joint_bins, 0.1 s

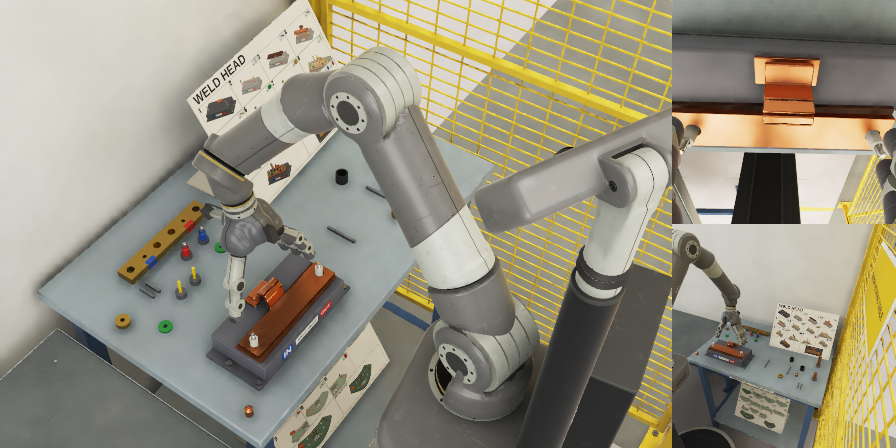R joints 20 32 9 110 -25 61 77, 498 -113 124, -23 1 -97, -15 -99 3, 152, tips 0 -91 176, 30 91 178, 0 90 178, -30 91 178. Torso joints 831. Camera -68 748 1446, 29 -59 -75, -90 -44 0

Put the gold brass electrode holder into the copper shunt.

128 129 127 125 129 130 129 252 128 135 128 128 121 128 128 120 128 128 120 128 128
